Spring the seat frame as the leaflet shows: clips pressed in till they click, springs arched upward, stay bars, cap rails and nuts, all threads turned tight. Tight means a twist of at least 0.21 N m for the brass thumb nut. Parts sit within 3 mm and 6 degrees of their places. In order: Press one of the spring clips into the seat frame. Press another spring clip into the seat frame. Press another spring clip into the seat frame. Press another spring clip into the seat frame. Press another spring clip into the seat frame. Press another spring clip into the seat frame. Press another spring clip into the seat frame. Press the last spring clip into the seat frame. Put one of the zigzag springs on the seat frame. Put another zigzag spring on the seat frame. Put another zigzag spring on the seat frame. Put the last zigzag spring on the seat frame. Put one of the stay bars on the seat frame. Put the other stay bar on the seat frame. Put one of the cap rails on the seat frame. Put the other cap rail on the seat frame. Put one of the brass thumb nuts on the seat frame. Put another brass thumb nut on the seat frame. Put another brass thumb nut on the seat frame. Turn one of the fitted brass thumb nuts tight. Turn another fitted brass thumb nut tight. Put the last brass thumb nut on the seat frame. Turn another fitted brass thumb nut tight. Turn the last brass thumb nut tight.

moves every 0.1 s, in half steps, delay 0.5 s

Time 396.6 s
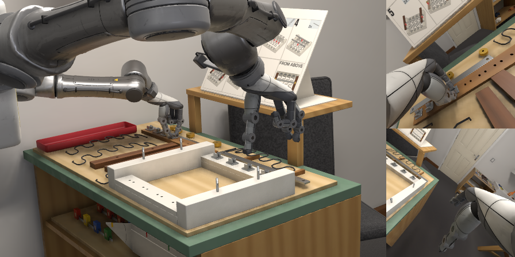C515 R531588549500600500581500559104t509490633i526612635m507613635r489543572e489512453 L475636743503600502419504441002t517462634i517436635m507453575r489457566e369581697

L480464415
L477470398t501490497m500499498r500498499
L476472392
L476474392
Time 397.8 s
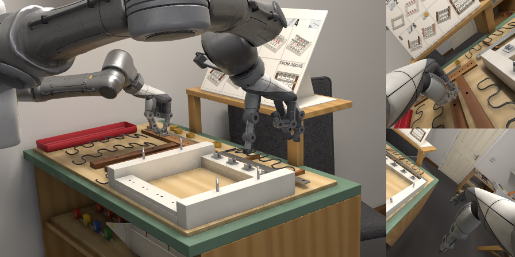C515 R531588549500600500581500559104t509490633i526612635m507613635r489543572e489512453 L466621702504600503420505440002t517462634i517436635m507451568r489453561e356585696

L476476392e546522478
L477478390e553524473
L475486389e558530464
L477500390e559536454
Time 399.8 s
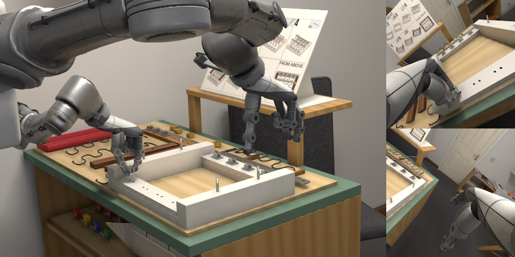C515 R531588549500600500581500559104t509490633i526612635m507613635r489543572e489512453 L452628632502600503420503440002t517462634i517436635m507451568r489453561e372608674

hold
L498506501t502483494i503517494
L498514501t503473489i505527488r500500501
L498520499t503471488i505527487
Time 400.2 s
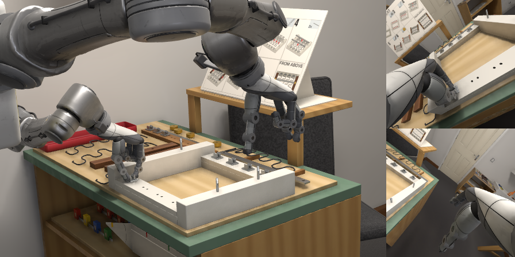C515 R531588549500600500581500559104t509490633i526612635m507613635r489543572e489512453 L453631632502600503420503440002t517462634i517436635m507451568r489453561e370609674

L498526499t503471488i505527487r500500499
L498530499t503471487i505527487r500500499e489502501
L498534499t503472488e489502501
L500534500499500502500t503472488m500500499e490504499
L498532501t503472488
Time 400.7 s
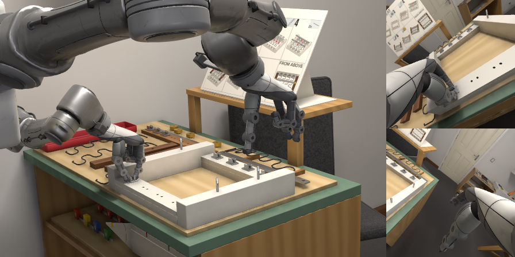C515 R531588548500600500581500559104t509490633i526612635m507613635r489543572e489512453 L453632632503600503420504439001t517462634i517437635m507451568r489453561e369609674

L498522501t503472488
L498510499t503472488
L498502499t503472488
L498494499t503471488
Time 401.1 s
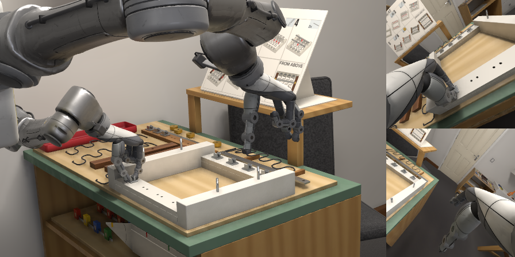C515 R530588548500600500581500559104t509490633i526612635m507613635r489543572e490512453 L453632632504600502420505440001t517461633i517437634m507451568r489453560e369609674

L496494499t503471488
L498494499t503471488
Lt503471487
Lt503471487
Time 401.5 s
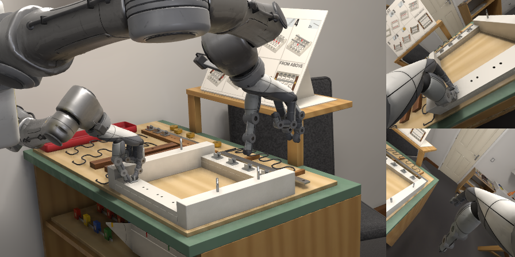C515 R531588549500600500581500559104t509490633i526612635m507613635r489543572e489512453 L453632632503600502420504440001t517462633i517437634m507451567r489453560e369609674

Lt503471487
L498496499t503471487
L498498499t502478491i504521491
Lt500492498i501507498
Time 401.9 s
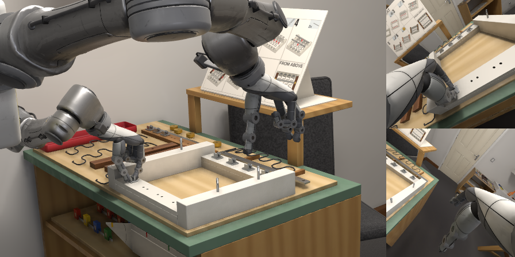C515 R531588549500600500581500559104t509490633i526612635m507613635r489543572e489512453 L453632632503600502420503439001t517462634i517437635m507451567r489453560e370609674

Lt500501500i500499500
hold
L498500501t500501500
Li500500499
Lt500502500i500498500
Lt499507499i499493500m500501503r500501503
Lt499508500i499492501m500501505r500501506
Lt499505500i499495500m500501509r500501506
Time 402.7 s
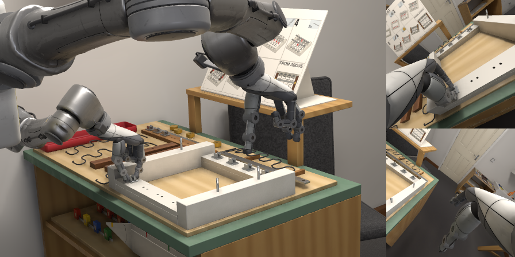C515 R531588549500600500581500559104t509490633i526612635m507613635r489543572e489512453 L453631632503600502420504439005t516464634i517435635m507451567r489453560e370609674

L496496499i500499501r500501506
L496478499i500501500m500500503r500501505
L499454504m500500502r500502504e522486510
L502434523m499500502e525474524
L503428549r500501501e515464535
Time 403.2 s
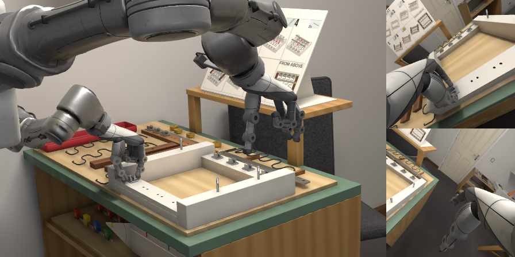C515 R531588549500600500581500559104t509490633i526612635m507613635r489543572e489512453 L453632632503600502420504439014t515471634i516428635m507453571r489455564e369609674

L506442574m500500502e491458547
L509462592500502500500m500500502
L511482603m500500502
L510496605
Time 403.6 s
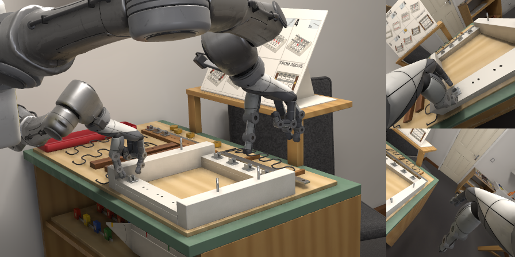C515 R531588549500600500581500559104t509490633i526612635m507613635r489543572e489512453 L453625633503600502420504439015t515471634i516428635m507453577r489456570e373606676

L510506605
L510510605
L510512605e456464529
L510514605e461464527
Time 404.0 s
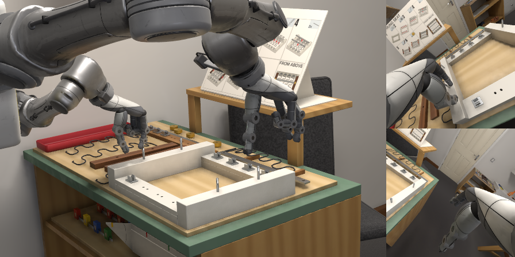C515 R531588549500600500581500559104t509490633i526612635m507613635r489543572e489512453 L455615649502600502420503440015t515471634i516428635m507453579r489457571e367597686

L510514605
L510514605
L510514605
L511514603501502498500
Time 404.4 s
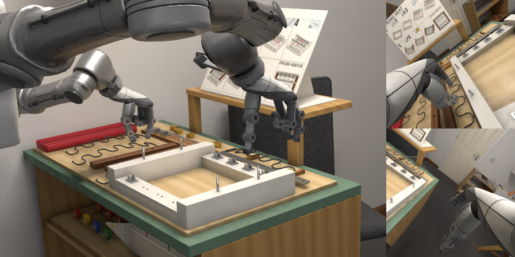C515 R531588549500600500581500559104t509490633i526612635m507613635r489543572e489512453 L458616671502600502420503440015t515471634i516428635m507453580r489457571e357590693

L511514603
L511514603
L510516605
L510516605
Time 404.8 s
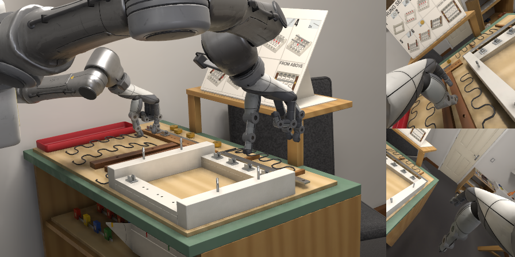C515 R531588549500600500581500559104t509490633i526612635m507613635r489543572e489511453 L460619693502600502420503440015t515471634i516428635m507453580r489457571e352584697

L511516603502500499500
L511518603
L511520601e540484507
L510522596
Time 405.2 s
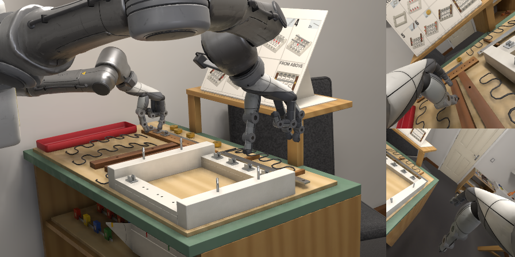C515 R531588549500600500581500559104t509490633i526612635m507613635r489543572e489511453 L463622715502600501419503441015t515471634i516428635m507453580r489457571e352579699

L507522577
L506524554
L503516526
hold
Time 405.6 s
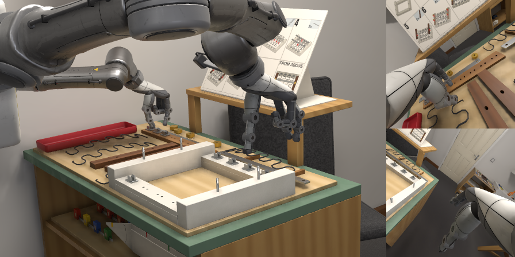C515 R531588549500600500581500559104t509490633i526612635m507613635r489543572e489511453 L466626737503600501419503441015t515471634i516428635m507453580r489457571e358576701

hold
hold
L498500499
hold
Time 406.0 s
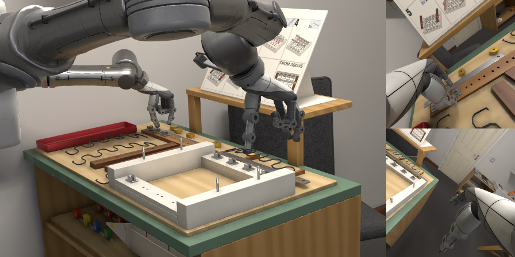C515 R531588549500600500581500559104t509490633i526612635m507613635r489543572e489512453 L468630752503600501419503441015t515471634i516428635m507453580r489457571e364575701

L498504499
L498516499
L498524499500502500500
L498528499
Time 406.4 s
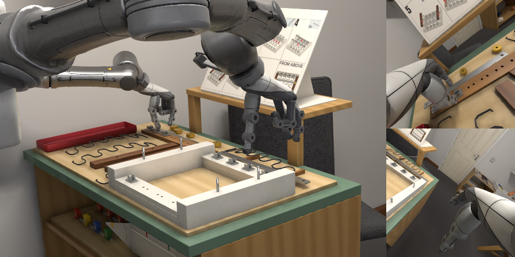C515 R531588549500600500581500559104t509490633i526612635m507613635r489543572e489512453 L468631752503600502419504441015t515471634i516428635m507453580r489457571e364575701

L499520498
hold
L498500499
hold
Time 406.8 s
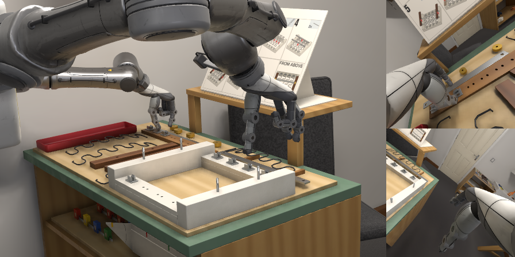C515 R531588549500600500581500559104t509490633i526612635m507613635r489543572e489512453 L468633753503600502419503441015t515471634i516428635m507453580r489457571e365576700

Lt500498500i500503500
Lt501496500i500504500
Li500504500
Lt500497500i500505500
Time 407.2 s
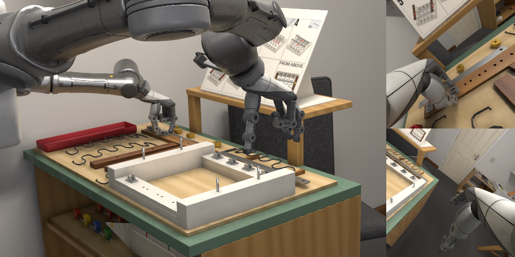C515 R531588549500600500581500559104t509490633i526612635m507613635r489543572e489512453 L468637752503600502419503442015t515471634i516428635m507453580r489457571e365577699

Lt500497500i500505500
Li500505500
Lt501496500i501505500
Li501505500
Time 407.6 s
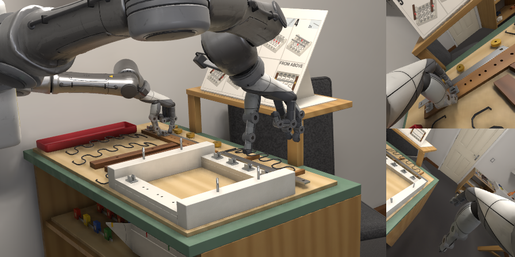C515 R531588549500600500581500559104t509490633i526612635m507613635r489543572e489512453 L468637753503600502419503442010t516468634i517431635m507453580r489457571e366578699

Lt501496500i500500499
Lt500497499i500504498
Lt500494498i501508497m500500498r500500499
Lt500494498i501509498m500500496r500500497
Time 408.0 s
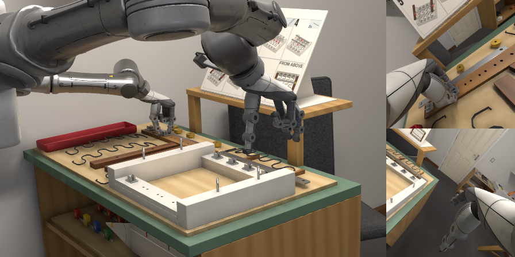C515 R531588549500600500581500559104t509490633i526612635m507613635r489543572e489512453 L468637752503600502419504442006t516467634i517436636m507453580r489457571e366577699

Lt500492498i501509498
Lt500491498m500500497r500500497
Lt501490497i502510496m500500497r500500497
Lt501489497i502512496m500500497r500500497
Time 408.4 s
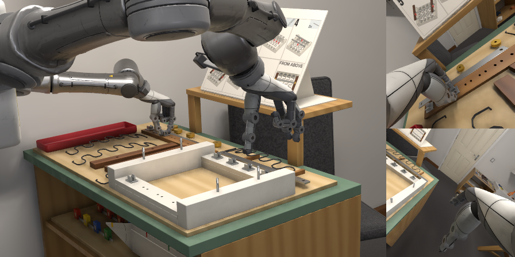C515 R531588549500600500581500559104t509490633i526612635m507613635r489543572e489512453 L468637752503600502419503442004t516465634i517437635m507453580r489457571e366577699

Lt501489497m500500497r500500497
L497488495t501489497m500500497r500499497
L496472491t501489497m500500497r500499497
L495460467t500490497m500500497
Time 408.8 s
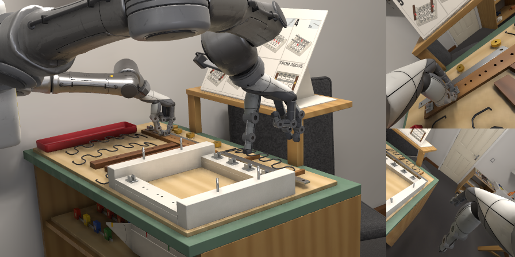C515 R531588549500600500581500559104t509490633i526612635m507613635r489543572e489512453 L468637753503600502419504442003t516465634i517438635m507453575r489457567e366577699

L495460430t500490497m500500497r500499498
L494468403t500490497m500499497
L493474392t501489497r500499499
L493478390t501489497r500498499e480510497
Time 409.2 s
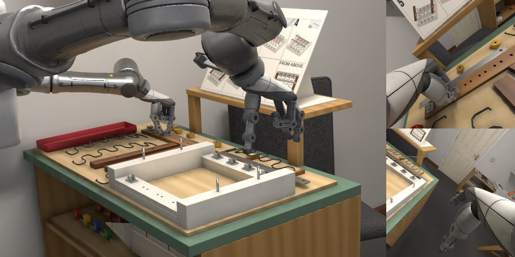C515 R531588549500600500581500559104t509490633i526612635m507613635r489543572e489512453 L468635752503600502419503442003t516464634i517437636m507453572r489456563e365577700

L495478391t501489497
L495478391t501489497
L493478390498498501500t501489497
L494478388t501489497
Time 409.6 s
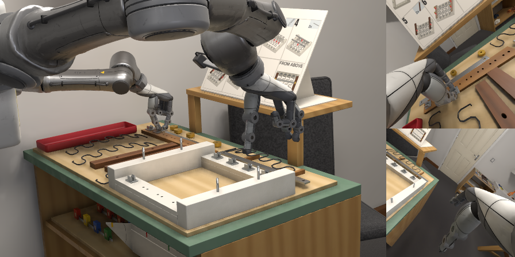C515 R531588549500600500581500559104t509490633i526612635m507613635r489543572e489512453 L467628734503600503419504442003t516464634i517438636m507452568r489455561e357579700

L496478389t501489497
L495478391t501489497
L493478390t501489497e529520487
L493478390t501489497e535520485
